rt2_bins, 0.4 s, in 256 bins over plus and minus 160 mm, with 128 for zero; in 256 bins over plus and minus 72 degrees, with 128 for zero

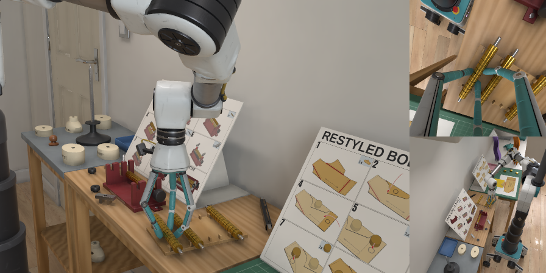R 347 -214 25, -3 0 -100, 100 -2 -3, 25, tips 0 -17 203, 16 10 199, -17 10 200. Camera 4 -1041 500, 44 85 -28, 89 -45 3

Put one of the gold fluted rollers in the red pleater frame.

0 128 128 135 128 128 128 238 128 128 128 131 129 130 125 128 128
